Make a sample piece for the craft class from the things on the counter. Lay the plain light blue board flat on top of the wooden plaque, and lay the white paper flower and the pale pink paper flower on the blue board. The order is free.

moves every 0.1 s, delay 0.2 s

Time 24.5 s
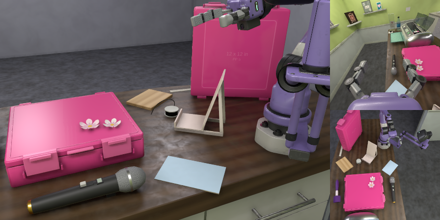C525 R519521396415523452454513588082

hold
R498504499498501497500
R496509497495503491500
R492518495490506483500
R488529493485510474500
R487537492483514468500
R487540493483517467500
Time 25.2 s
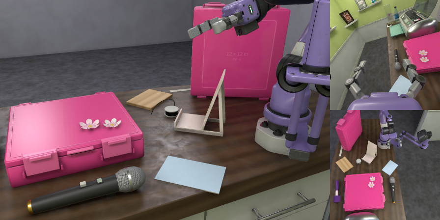C525 R516527395418535454464531588082

R489541495483521467500
R492542496484523467500
R494543497486525468500
R496544499488528470500
R498544500490530471500
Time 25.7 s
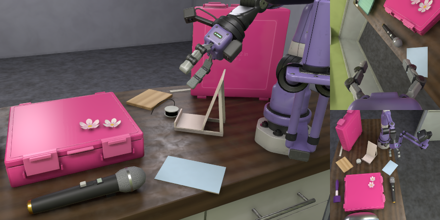C525 R510550391437570466528561574082

R501544502492531472500
R504543503495533474500
R506543504497534475500
R508542506499535476500
R510541508501536478500
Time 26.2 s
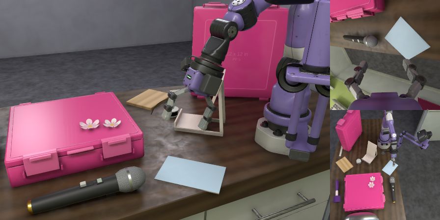C525 R510575392467593484589536528082

R510540507503532481500
R509538506504526485500
R507530504503518491500
R503520502501508496500
R501511501500502499500
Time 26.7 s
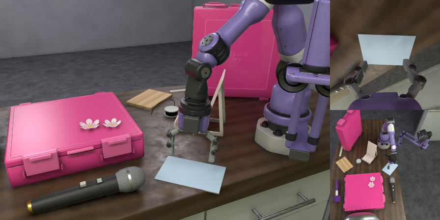C525 R516598395498600499596501471082

hold
hold
R499501500
R500509500
R500517501
